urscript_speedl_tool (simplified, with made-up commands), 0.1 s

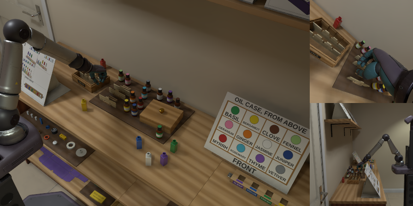R -289 1093 1384, 13 99 -3, 63 -6 77, 14, tips 15 33 125, 24 61 126, 7 61 125, -10 41 64, -21 40 58. Base. Camera 1207, 1 67 74, 100 -2 0

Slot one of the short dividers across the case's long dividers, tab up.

speedl(in_tool([-0.155, -0.047, 0.037, -0.04, -0.14, -0.12]), a=5)
rq_move(220)
set_thumb([0.000, 0.000, 0.000])
set_index([0.000, 0.000, 0.000])
set_middle([0.000, 0.000, 0.000])
set_ring([0.000, -0.005, 0.010])
set_little([0.000, 0.000, 0.000])
set_base([0.000, 0.000, 0.00])
